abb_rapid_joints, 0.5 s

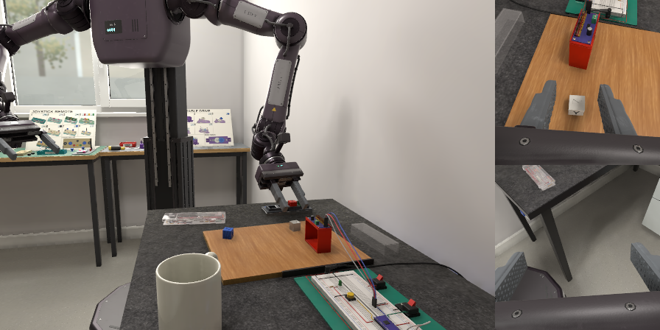R joints 30 73 -76 107 -21 24 -149, 357 -150 919, 13 84 -53, 99 -17 -1, 110. L joints -13 73 -67 87 46 -36 -81, 305 566 813, 63 52 -57, 63 -77 0, 44. Torso joints 856. Base. Camera 1081 678 1052, -94 -28 -18, -28 96 0
T_ROB_R: MoveAbsJ [29.7,72.5,-76.1,106.6,-20.8,24.3,-148.8], vmax, fine, tool0;
T_ROB_R: g_MoveTo 110.0;
T_ROB_L: MoveAbsJ [-12.5,72.8,-66.6,87.0,46.5,-36.3,-81.4], vmax, fine, tool0;
T_ROB_L: g_MoveTo 43.7;
Set_torso [856.0];
Set_base [0.0,0.0,0.0];

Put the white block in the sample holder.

T_ROB_L: MoveAbsJ [-10.3,66.6,-66.1,79.0,43.9,-33.9,-81.0], vmax, fine, tool0;
Set_base [-0.1,0.2,0.0];
